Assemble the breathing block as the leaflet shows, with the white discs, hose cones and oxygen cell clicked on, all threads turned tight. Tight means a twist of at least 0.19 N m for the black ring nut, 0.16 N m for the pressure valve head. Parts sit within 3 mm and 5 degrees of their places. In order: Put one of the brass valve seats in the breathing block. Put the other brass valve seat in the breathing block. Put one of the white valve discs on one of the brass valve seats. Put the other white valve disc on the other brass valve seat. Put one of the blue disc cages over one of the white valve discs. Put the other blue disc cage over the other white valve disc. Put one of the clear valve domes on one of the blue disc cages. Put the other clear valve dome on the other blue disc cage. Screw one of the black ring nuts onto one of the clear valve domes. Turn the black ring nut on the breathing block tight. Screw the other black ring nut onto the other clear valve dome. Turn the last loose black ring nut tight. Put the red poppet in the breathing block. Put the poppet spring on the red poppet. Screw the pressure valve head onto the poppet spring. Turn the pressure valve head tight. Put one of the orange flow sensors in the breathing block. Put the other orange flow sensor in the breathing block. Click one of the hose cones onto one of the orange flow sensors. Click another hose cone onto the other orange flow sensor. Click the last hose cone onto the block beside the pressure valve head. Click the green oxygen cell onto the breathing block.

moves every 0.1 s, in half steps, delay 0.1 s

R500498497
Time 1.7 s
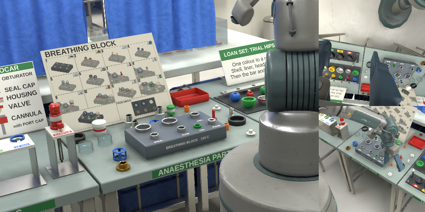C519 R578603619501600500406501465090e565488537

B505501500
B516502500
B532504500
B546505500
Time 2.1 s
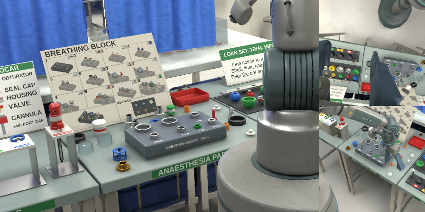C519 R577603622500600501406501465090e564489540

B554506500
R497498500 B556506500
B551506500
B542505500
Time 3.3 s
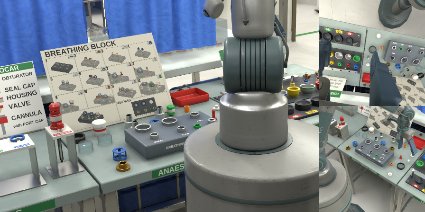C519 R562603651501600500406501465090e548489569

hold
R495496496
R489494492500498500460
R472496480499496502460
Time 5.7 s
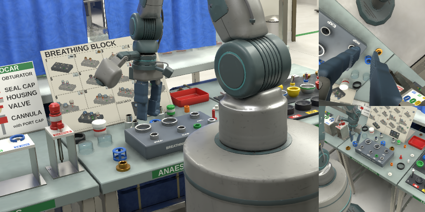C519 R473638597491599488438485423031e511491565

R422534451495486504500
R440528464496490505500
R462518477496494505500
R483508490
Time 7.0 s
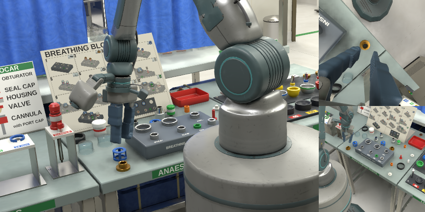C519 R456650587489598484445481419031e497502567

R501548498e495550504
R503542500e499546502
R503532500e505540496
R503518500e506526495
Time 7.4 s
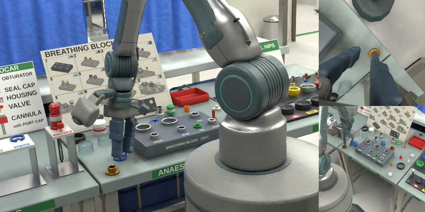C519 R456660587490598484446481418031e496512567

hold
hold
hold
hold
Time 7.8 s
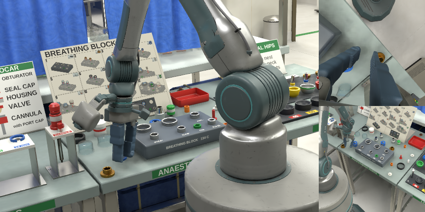C519 R456663587490598484446481418031e497515566

R496494492500498500500
R486490482500492500500
R471492469502484501500
R461496459502478501500
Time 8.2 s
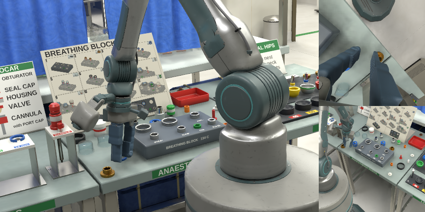C519 R455662586490598484448481417031e496515565

R464502461500480500500
R474504471499486502500
R488502486499492502500
hold
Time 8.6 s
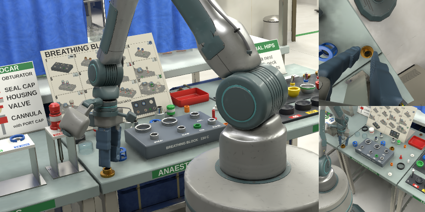C519 R447662579492598483459481411031e491516561

R501498498
hold
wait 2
R504496498
hold
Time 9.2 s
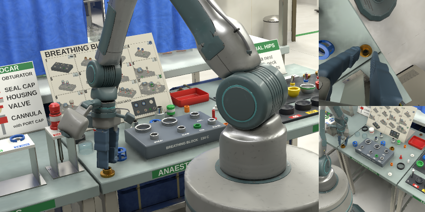C519 R447663578492598483461481410031e491516561

R504496498
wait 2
R503500500
R503506500
R503516500
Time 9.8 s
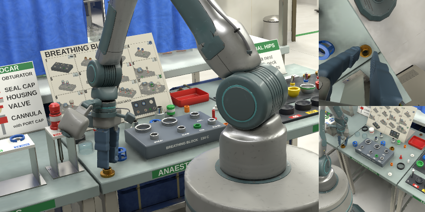C519 R447662578492598483461481410031e491516561

R502522501
R502516501
R502506501
R503500500
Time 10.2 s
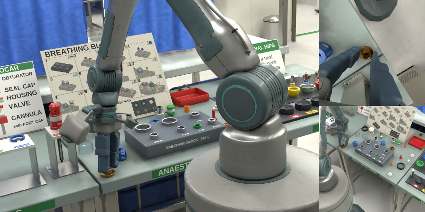C519 R447667578492598482461481410031e489518563

hold
hold
R503498500500500500488
hold
hold
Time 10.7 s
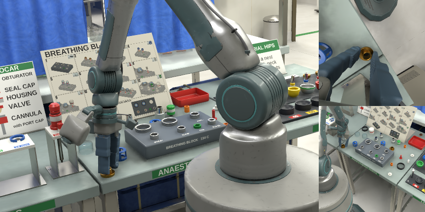C519 R447667578492598482461481410031e488519563

hold
hold
hold
R503496500500500500495
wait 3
R501492498
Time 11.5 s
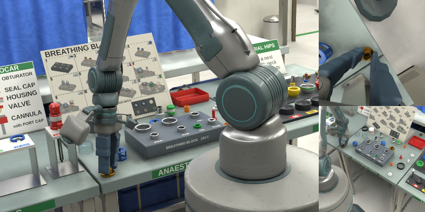C519 R447667578492598482461481410024e489519564

R501480498
R503464502
R509448509
R517444527500504500500
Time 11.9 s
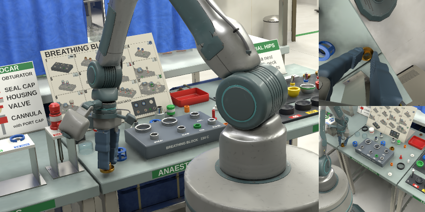C519 R447662579492598482461481410024e491517562

R528450550500506500500
R537460571499508502500
R543468588499508502500
R548474594500508500500
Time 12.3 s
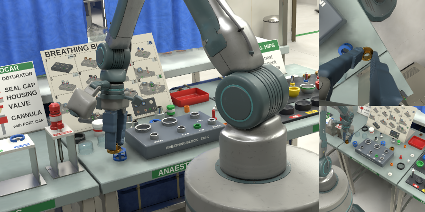C519 R453653590490598482457480412024e499512563

R548478597501510498500
R549480595501510498500
R548484597500510500500
R546492590500510500500
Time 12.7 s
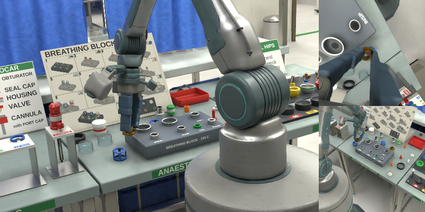C519 R463649611489598482451479415024e507513571

R542502582501508498500
R533508561501506498500
R519510539
R510506517
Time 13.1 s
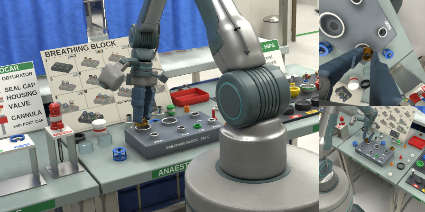C519 R471650626488598482446479418024e510517579

hold
R501498498
hold
hold
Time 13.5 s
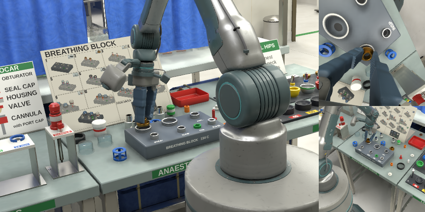C519 R471651628489598483446479418024e511518581

R501500498
R501502498
R501504498
R502506497
R502506497
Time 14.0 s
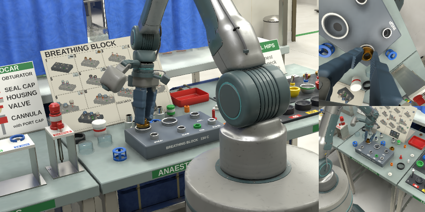C519 R471651628489598482446479418024e510518581

R501506498
R500506500
R501508498
hold
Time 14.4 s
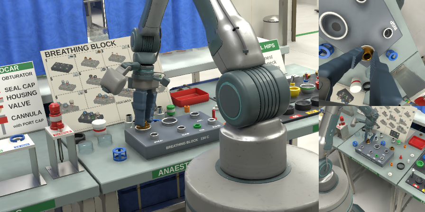C519 R471653628489598483446479418024e510519582

R505506496
R503496500500500500510
R503496500500500500505
hold
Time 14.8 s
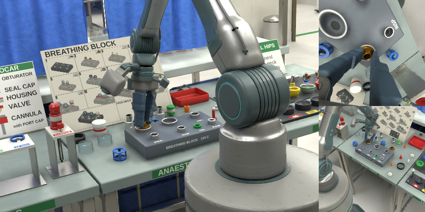C519 R471654628489598483446479418024e510519582

R502498497
hold
hold
R501486498
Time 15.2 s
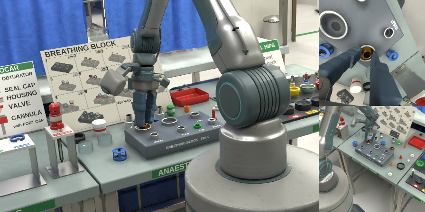C519 R471654628488598483446479418029e510519582

R502476501
R514464515
R529462536500500500503
R549470565
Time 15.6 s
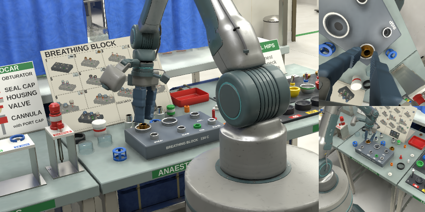C519 R472650629488598483446479418029e511517581

R564484589
R574502603501500498500
R577516605
R573532597
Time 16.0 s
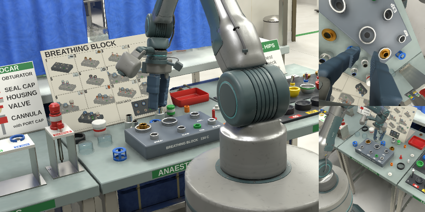C519 R484646646488598483446479418032e517521588

R566546590
R549558568
R534560545504500498500
R516544522
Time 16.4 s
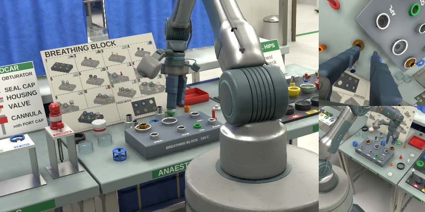C519 R497655665489598483446479418032e523533602

R505526506
R500512500
R500504497
hold
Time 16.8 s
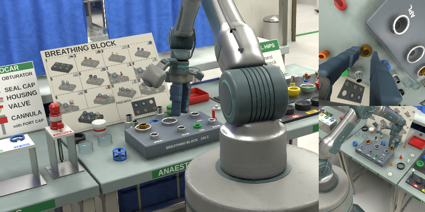C519 R500663668490598484446481418032e523538606

hold
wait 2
R497496498
hold
hold
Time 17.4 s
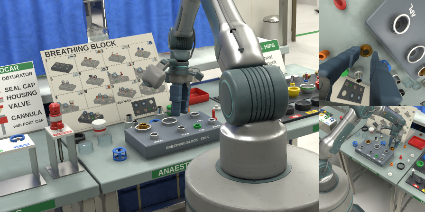C519 R499662668490598484446481418032e523537606

R500498497
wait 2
R500502497
R501508496500502500500
R502518497
R501524498
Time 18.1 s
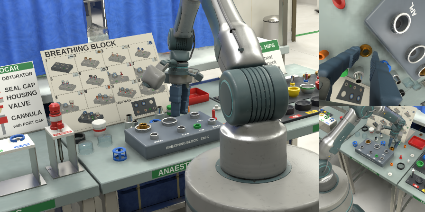C519 R499664667490598484446481418032e523538606

R501518498
R501508498
hold
hold
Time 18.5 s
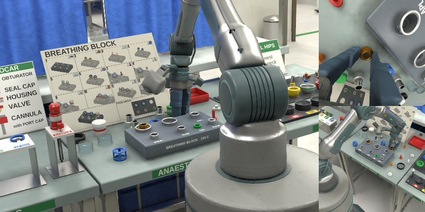C519 R499667667490598484445481418032e522540607

R500498500500500500488
hold
hold
hold
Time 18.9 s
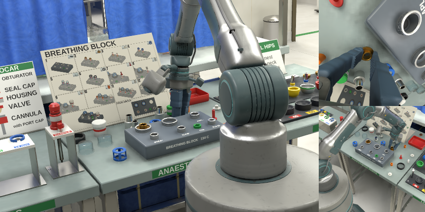C519 R499668668490598484445481419024e522540608

hold
R500496497500500500495
hold
hold
R500488497
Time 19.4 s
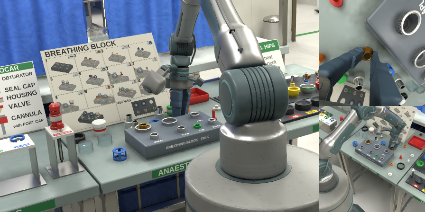C519 R499668668489598484445481419024e522540608

R500474497
R499452492
R497436483
R491426461
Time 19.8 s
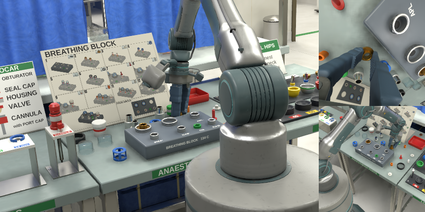C519 R499661667489598484445481419024e523537606

R483430438
R476446411497498500500
R474466397
R475488402
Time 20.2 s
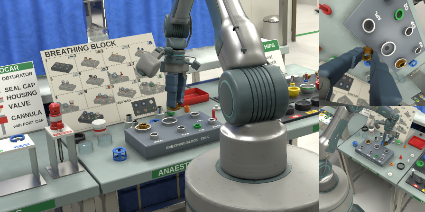C519 R495649653489598484446481418024e523525594

R478506418497500500500
R487514446
R494512474
R499504492
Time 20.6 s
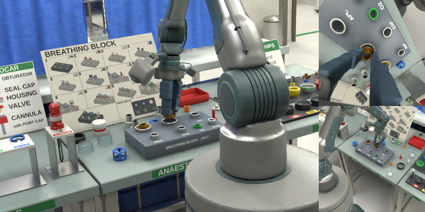C519 R492650638489598483446480418024e521518586

R501500496
hold
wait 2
R501500498
R501502498502500501500
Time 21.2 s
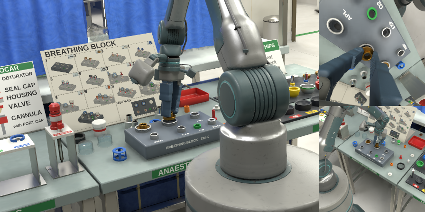C519 R491651638489598482446479419024e520518586

R501506498
R501506498
R500506497
R500504497
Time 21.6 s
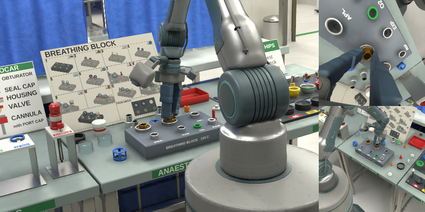C519 R492652638489598483446479418024e520519587

R501506498
R501506498
R501504498
R500500497500500500510
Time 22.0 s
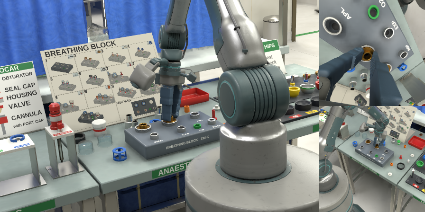C519 R492654638489598483446480418024e520520588

R500498497500500500505
hold
hold
R501498498
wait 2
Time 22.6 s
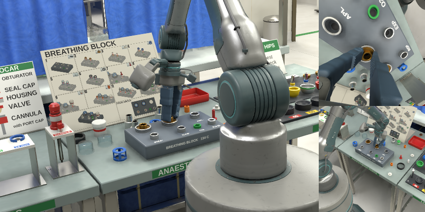C519 R491654638489598483446479418028e520520588

hold
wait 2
R500488497
R501476498
R507460507501500498500
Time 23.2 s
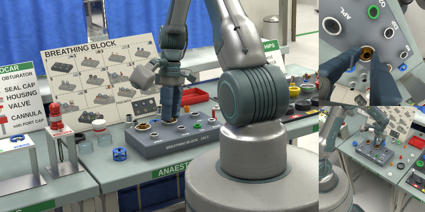C519 R491654638489598483446479418029e520519588

R520452524504500498497
R539458548505500496500
R558472574508500496500
R570492591510500493500
